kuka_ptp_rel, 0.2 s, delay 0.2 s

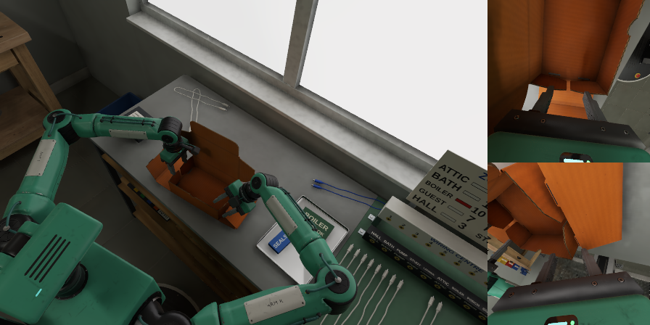R joints 93 48 -99 105 132 -67 58, 501 -118 880, -34 59 -73, -32 -80 -50, 50. L joints 91 34 -88 101 91 -92 -28, 576 121 881, 0 0 -100, -100 9 0, 59. Torso joints 503. Base. Camera 46 -413 1888, 54 26 -80, 47 -88 4

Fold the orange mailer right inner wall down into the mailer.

R: PTP_REL {A1 1.99, A2 -4.65, A3 -1.56, A4 -3.69, A5 -1.87, A6 -5.68, A7 1.26}
R: GRIP(50.1)
L: PTP_REL {A1 0.02, A2 -0.01, A3 0.01, A4 0.04, A5 0.00, A6 -0.02, A7 0.06}
L: GRIP(58.2)
